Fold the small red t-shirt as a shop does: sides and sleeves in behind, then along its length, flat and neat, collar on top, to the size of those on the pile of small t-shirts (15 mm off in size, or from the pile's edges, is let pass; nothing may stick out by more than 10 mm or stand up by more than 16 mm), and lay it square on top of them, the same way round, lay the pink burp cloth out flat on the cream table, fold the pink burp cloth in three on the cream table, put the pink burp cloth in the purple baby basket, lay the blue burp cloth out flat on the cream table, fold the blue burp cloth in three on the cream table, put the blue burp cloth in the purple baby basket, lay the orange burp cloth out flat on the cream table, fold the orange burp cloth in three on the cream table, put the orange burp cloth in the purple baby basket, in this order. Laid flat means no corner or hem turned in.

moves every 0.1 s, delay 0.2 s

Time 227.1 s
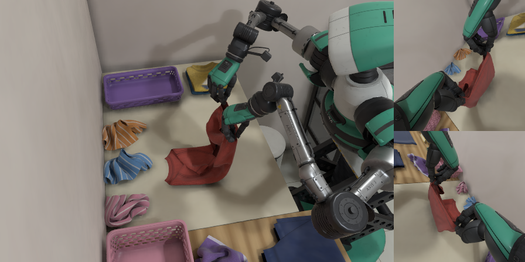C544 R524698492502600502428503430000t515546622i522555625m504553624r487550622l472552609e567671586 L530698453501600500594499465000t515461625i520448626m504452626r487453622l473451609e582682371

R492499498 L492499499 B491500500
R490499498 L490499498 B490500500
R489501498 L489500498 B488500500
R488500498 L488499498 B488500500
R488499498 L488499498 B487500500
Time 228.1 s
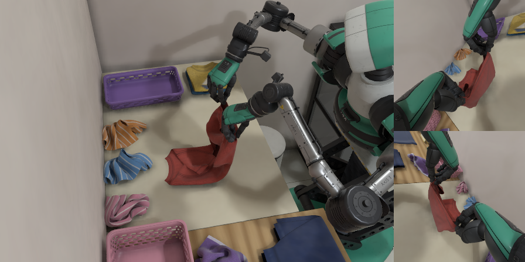C544 R524698491503600503428504430000t515546622i522555625m504553624r487550622l472552609e573670584 L530698452500600500594500465000t515461625i520448626m504452626r487453622l473451609e591683376

R484500498 L484499497 B483500500
R485499497 L484498497 B483500500
R484499496 L483499496e496496504 B483500500
R483500497e494497492 L483500497e496496504 B483500500
R483500497 L484500497 B483500500
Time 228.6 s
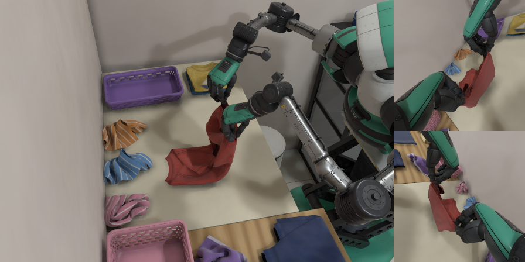C544 R524698492503600503428504430000t515546622i522555625m504553624r487550622l472552609e577670582 L530698453500600500594500465000t515461625i520448626m504452626r487453622l473451609e598682380

R484499496 L484499497 B483500500
R485500497500500500500 L484499497 B483500500
R485499497 L484499496 B483500500
R485500497 L485500496 B484500500
R485500498 L486499498 B485500500
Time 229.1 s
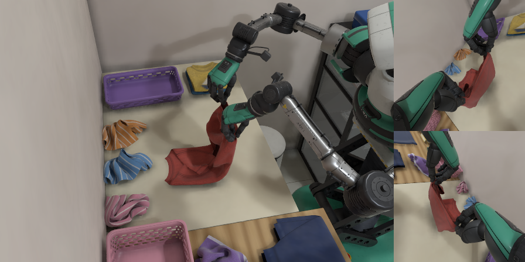C544 R524698492503600503428504430000t515546622i522555625m504553624r487550622l472552609e583669579 L530698453500600500594499465000t515461625i520448626m504452626r487453622l473451609e604681385

R486500498 L486499498 B485500500
R487500498 L486500497 B486500500
R488500497 L488499497 B487500500
R488499497 L489499497 B488499500
R489500498 L489500498 B488500500
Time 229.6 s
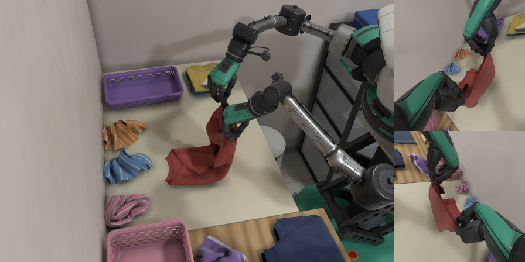C544 R524698492503600503428504430000t515546622i522555625m504553624r487550622l472552609e587670575 L530698453500600500594499465000t515461625i520448626m504452626r487453622l473451609e610681390

R491499499 L490499499 B490500500
R492500498 L492499498 B491500500
R493499498 L493499498 B492500500
R494500499 L493500499 B493500500
R496499499 L495499499 B495500500
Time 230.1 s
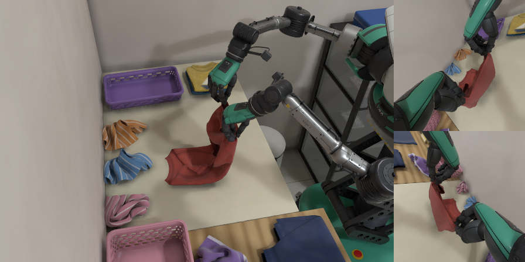C544 R524698492503600503428504430000t515546622i522555625m504553624r487550622l472552609e591670573 L530698452500600500594500465000t515461625i520448626m504452626r487453622l473451609e614680394

R496500499 L497500499 B496500500
L498500500
R499500500
Re501496501
hold
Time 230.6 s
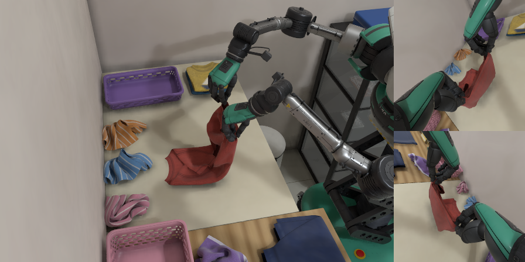C544 R525698492502600503428504431000t515546622i522555625m504553624r487550622l472552609e592670571 L530698453500600500594500465000t515461625i520448626m504452626r487453622l473451609e615680396

hold
R501499500
hold
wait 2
R506502501498500502500 L507502500501500503500
R512505502496501505500 L513505501502499505500
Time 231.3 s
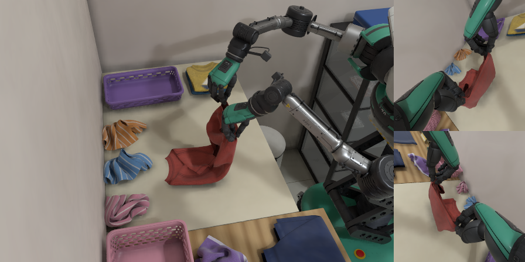C544 R524698492502600503428504431000t515546622i522555625m504553624r487550622l472552609e593669572 L530698453500600500594500465000t515461625i520448626m504452626r487453622l473451609e615680396

R516507503495501506500 L516507501502499506500
R516506503495501506500 L517507501503500506500
R516508503495501506500 L517508501503500507500
R516509503494501507500 L516510501503499507500
R517510503494501507500 L517511501503499507500
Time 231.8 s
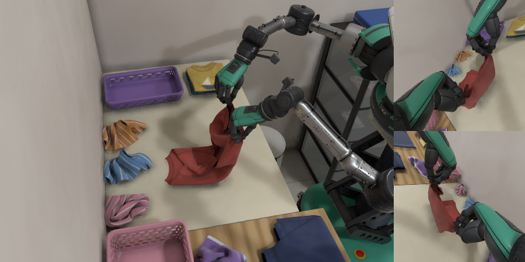C544 R530701493495600496428494431000t515546622i522555625m504553624r487550622l472552609e597672580 L535700453492600503594509466000t515461625i520448626m504452626r487453622l473451609e620684389

R517511503494501507500 L518511501503499508500
R517512503493501507500 L519512501503499509500
R518514503493501508500 L519514501503499509500
R518515503493501508500 L519515501503499508500
R518516503493502507500 L518516502503499508500
